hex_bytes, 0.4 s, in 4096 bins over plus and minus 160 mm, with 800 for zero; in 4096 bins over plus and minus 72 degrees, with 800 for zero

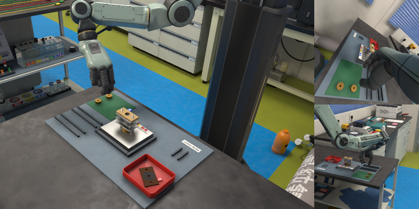R -154 539 899, 1 100 -1, 51 -1 -86, 39, tips 20 27 149, 31 85 150, 8 85 150, -13 48 80. Base. Camera 641, 4 56 83, 100 -8 0

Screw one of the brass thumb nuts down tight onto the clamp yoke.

7D9661A3E7FD7FB853AF98017F98018008018007FF8027FA800800800800800800
